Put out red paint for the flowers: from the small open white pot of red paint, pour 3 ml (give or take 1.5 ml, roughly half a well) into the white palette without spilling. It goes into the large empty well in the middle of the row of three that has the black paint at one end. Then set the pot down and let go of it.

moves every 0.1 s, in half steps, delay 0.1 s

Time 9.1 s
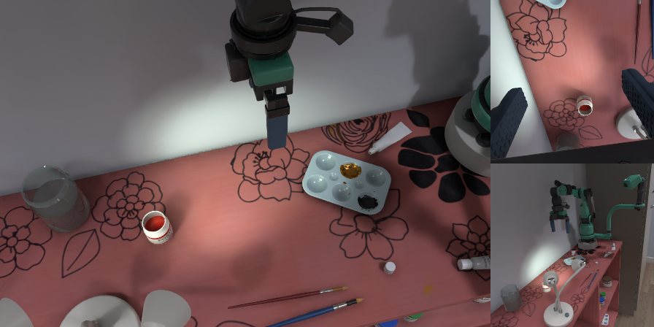C558 R499601328500600500522500403076

hold
R499502498500496500500
R496504498500490497500
R490508498502478496500
R485514497502466493500
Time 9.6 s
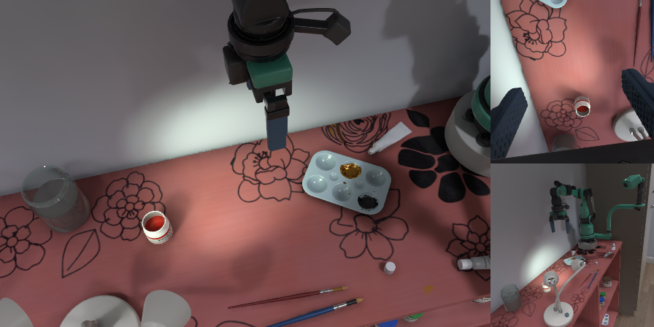C558 R498602328502600500529500404076

R478520495504450492500
R472524495507438489500
R466526494511428488500
R465528493512424487500
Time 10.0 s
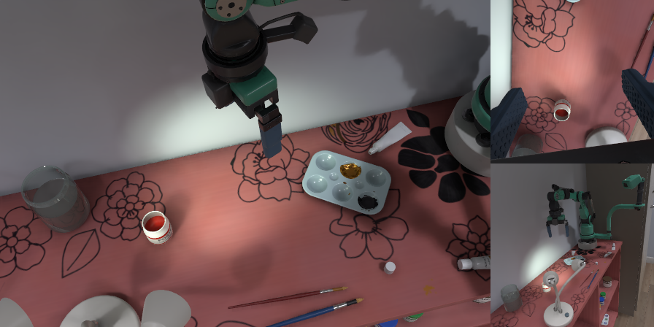C558 R492607327508599507565500424076

R464530494514424488500
R462530495515426490500
R462530495519424492500
R462530495522424495500
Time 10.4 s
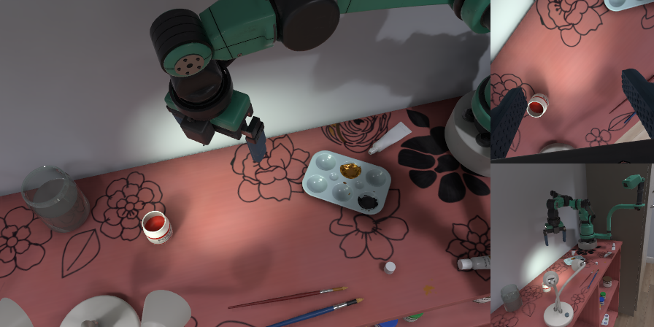C558 R486612325508598520592500462076

R462532495522424498500
R462532495521426500500
R462532495524426503500
R462532495524428506500
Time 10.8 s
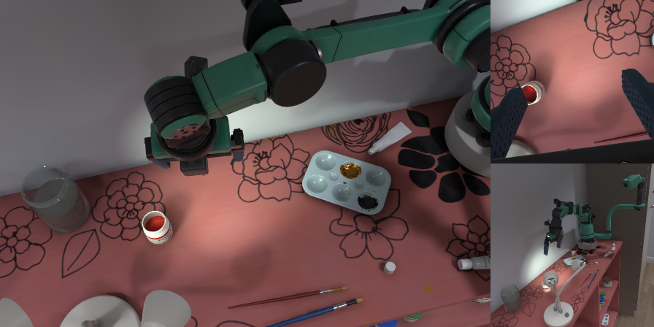C558 R477619324491592538598501521076

R461536494523426509500
R462536492523426512500
R465536493523428518500
R467538491522426520500
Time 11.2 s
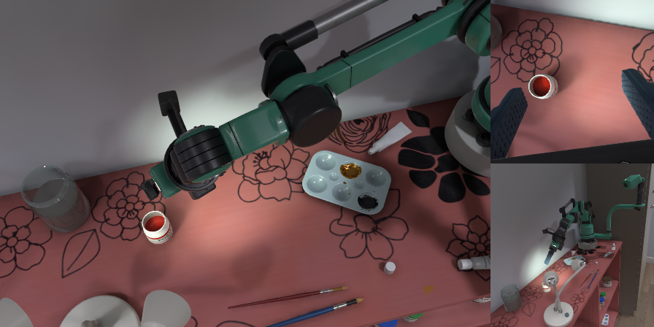C558 R469627323462583541574501568076

R470538489518430521500
R471540488515430524500
R474540488512432527500
R480538488509436526500
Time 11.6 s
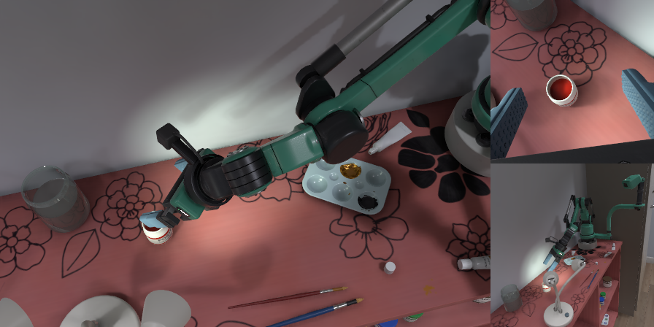C558 R463634321435572526537500593076

R485534489505446522500
R489528493503458519500
R492522494500468516500
R496514495499480508500
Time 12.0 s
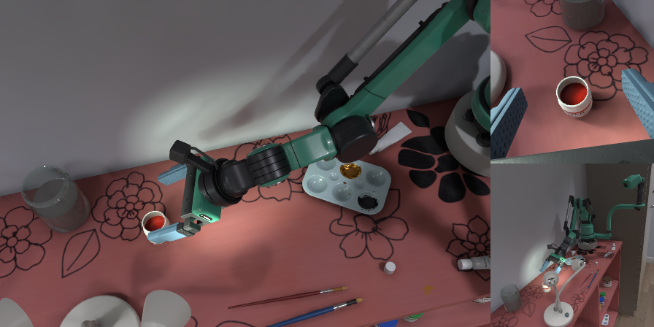C558 R461641319420560502502500600076

R499506498500490506500
hold
hold
R499502498499500498478
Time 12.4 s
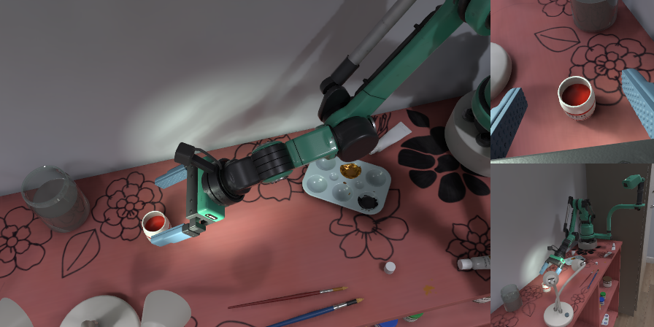C558 R460642319418557496496500600076

R493510498
R485522497
R475538498502500499500
R472548498
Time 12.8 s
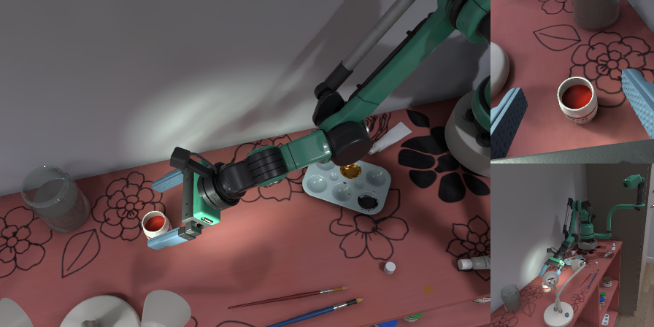C558 R457646318418557496495500600061

R475548498
R483540499
R492528499
R496518501
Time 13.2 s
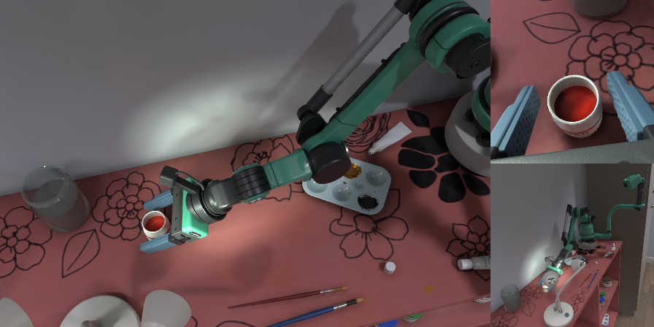C558 R454654318418558496495500600054

R497508500
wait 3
R500500500500500500480
hold
hold
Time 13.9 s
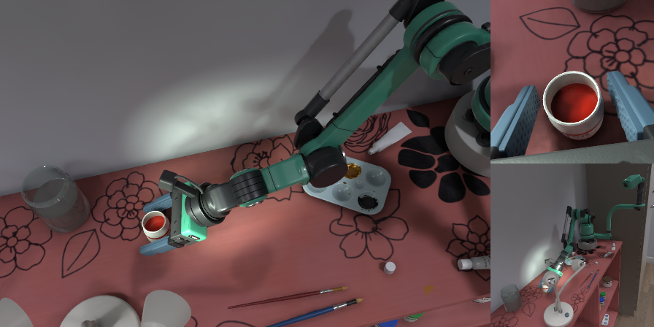C558 R453656318418558496495500600054

hold
hold
hold
R503494500
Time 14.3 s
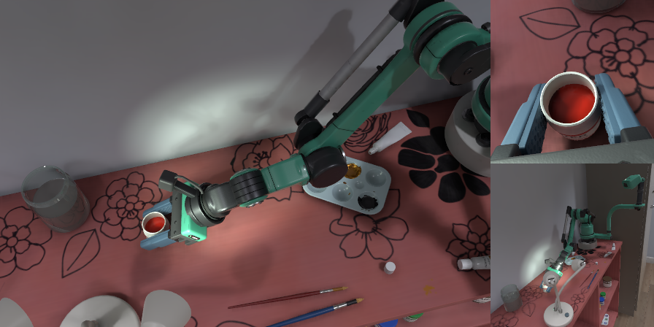C558 R453656318418558496495500600035

R504486502
R514472504
R531460506500504500500
R552458509500512497500
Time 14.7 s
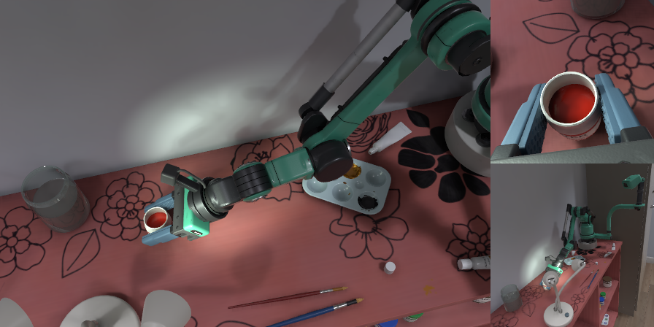C558 R456650319418558497496500600035

R571464513499524493500
R582472517498532488500
R587482516497536484500
R588488515496538480500
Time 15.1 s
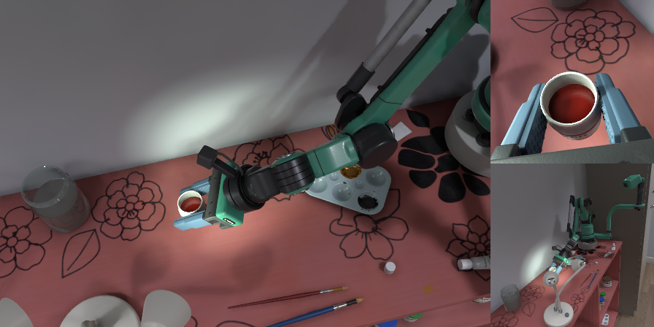C558 R472644322424564512516501599035

R588492515495538478500
R591496515492538475500
R587502513491536474500
R588504512488536473500
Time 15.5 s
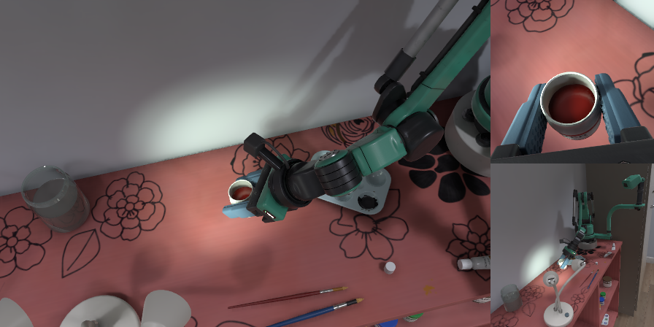C558 R491643325440576527541500591035

R590506511485536473500
R587510510484534474500
R589512509482532473500
R590514511480528473500
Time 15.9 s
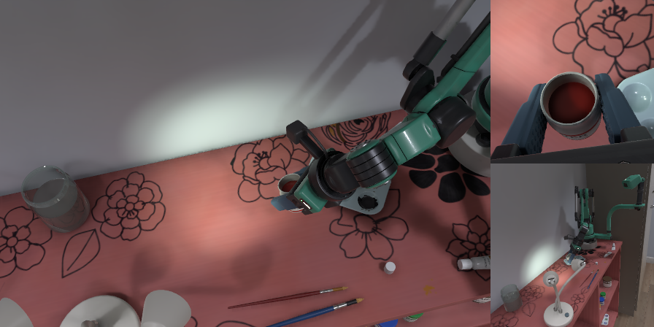C558 R509645327463588529562500578035

R584516510479524475500
R575518508480518480500
R563516507483512483500
R546512505488506486500
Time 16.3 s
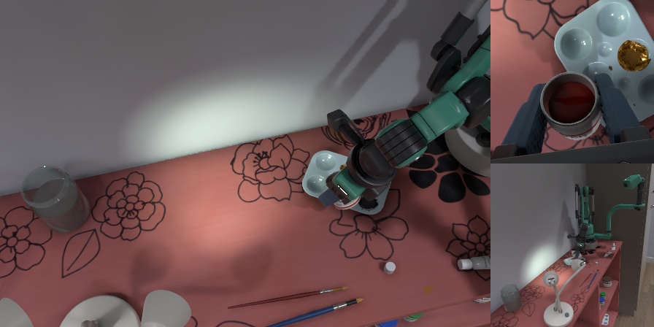C558 R523648329478595522572501570035

R531508506492504491500
R515506503496502495500
hold
R502500499
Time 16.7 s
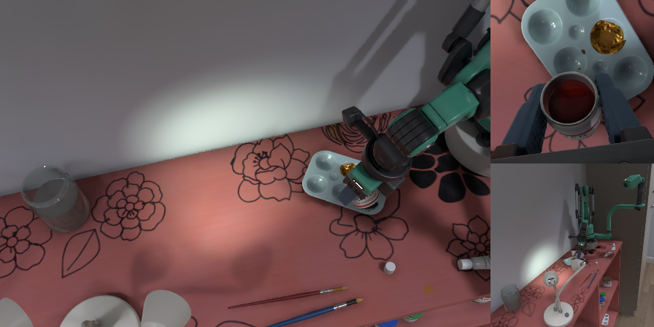C558 R529650330484597518573500568035

hold
hold
R500502500495500497500
R499504498491500492500
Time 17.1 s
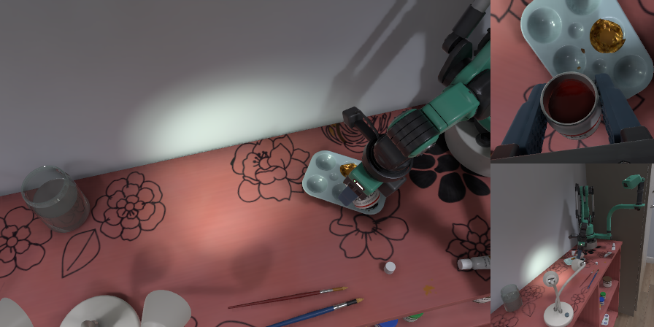C558 R529649329484597517573500568035

R499508498484500484500
R500510497479500481500
R500510497476500478500
R500508497478500480500
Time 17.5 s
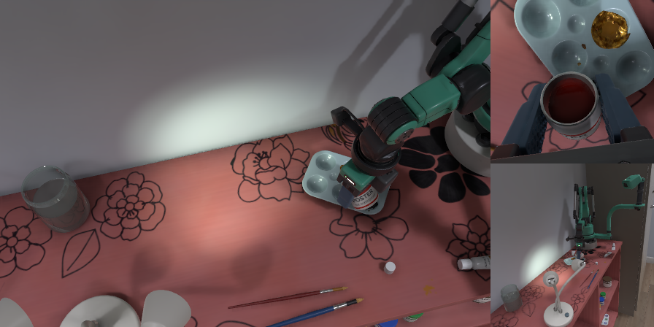C558 R529651329497600503573500568035

R500504497480500483500
R502502496484500487500
R502502499489500491500
R502502499494500492500
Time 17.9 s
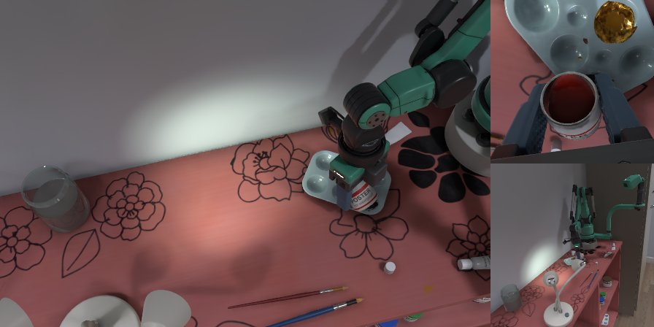C558 R529652328507599492573501568035

R500500500
hold
hold
hold
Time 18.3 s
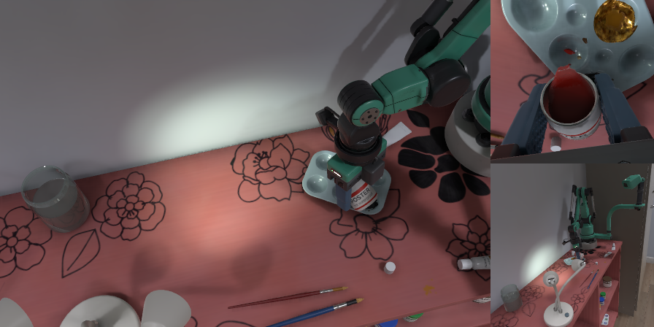C558 R529652328509599490573500568035

hold
hold
hold
hold
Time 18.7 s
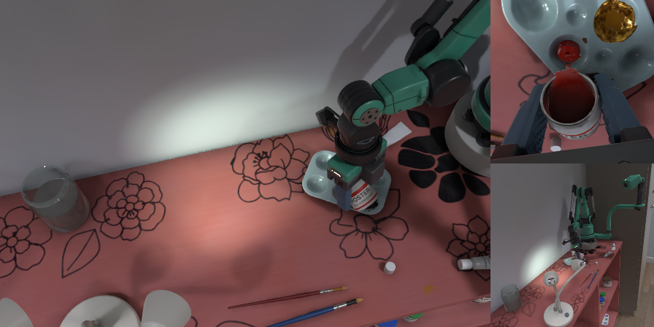C558 R529652328509599490573500568035

hold
hold
hold
hold
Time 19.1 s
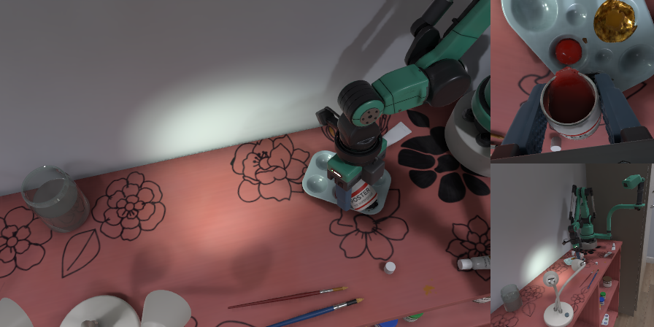C558 R529652328509599490573500568035

R498498501511500509500
R497496503520500517500
R495496504522500520500
R494498508520500520500
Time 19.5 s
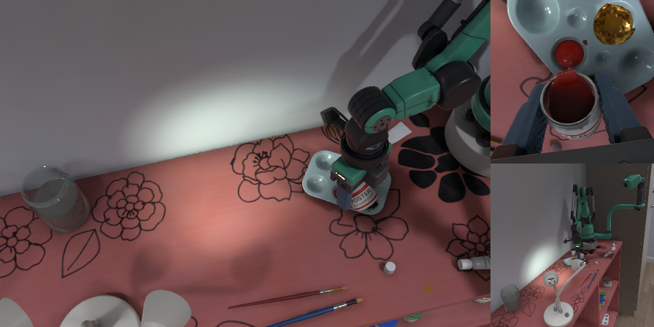C558 R529652329500600501573500568035

R494498508517500517500
R492498509518500516500
R492498509522500520500
R491498508526500525500
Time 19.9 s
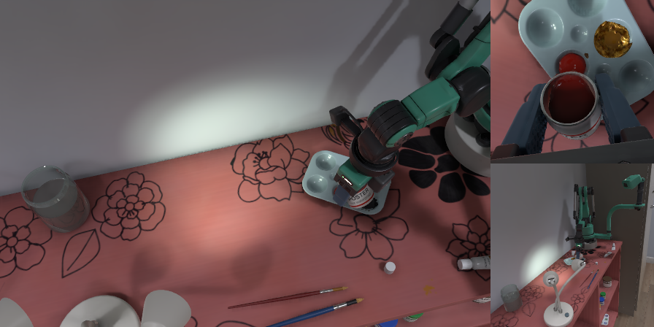C558 R527651331486598515573500568035

R487492506533498530500
R477488504538498536500
R462482501541494539500
R446478498538488539500
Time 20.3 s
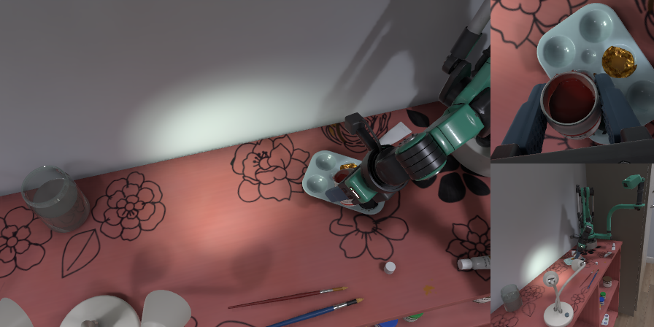C558 R522649332463585538572500569035

R424478493532478535500
R409480488527468532500
R395484484522460526500
R384486480516454523500
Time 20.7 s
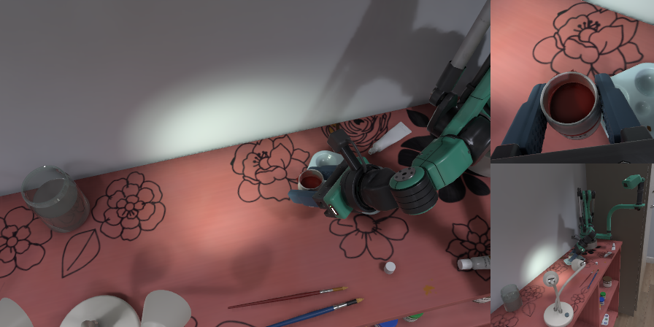C558 R504645329437565543556500583035

R381490477509452516500
R382496474505452512500
R383502473502452506500
R387508475500452503500
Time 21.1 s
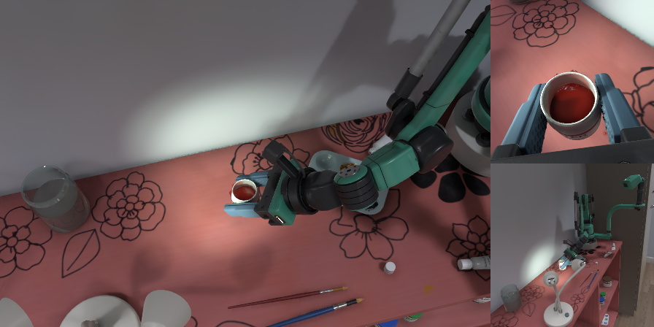C558 R480644324421557522526499597035

R391514476498456501500
R402518480500462500500
R418524483500472500500
R434530487497482500500
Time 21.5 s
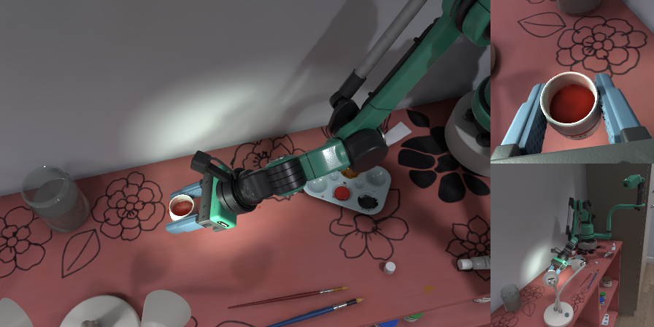C558 R462647320418557502501499600035

R454534489497490500500
R471534493
R485526497
R494516500500500500500
